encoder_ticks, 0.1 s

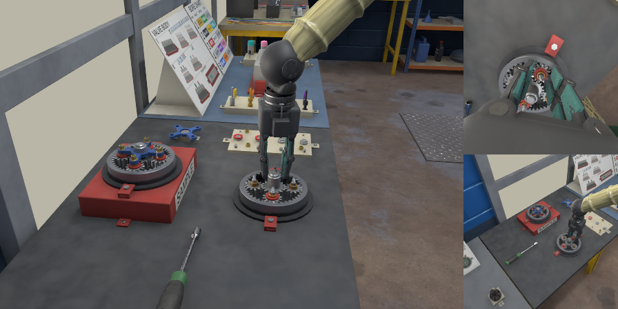R joints 146 34 17 117 -55 -48 106, 651 -294 58, 1 0 -100, -92 -39 -1, 33. Torso joints 560. Base. Camera 456 475 509, 32 -82 -47, -93 -36 0
3715,2440,2241,3382,1419,1502,3257,33,560,0,0,2048

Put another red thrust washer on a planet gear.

3730,2460,2244,3365,1428,1468,3198,33,560,0,0,2048
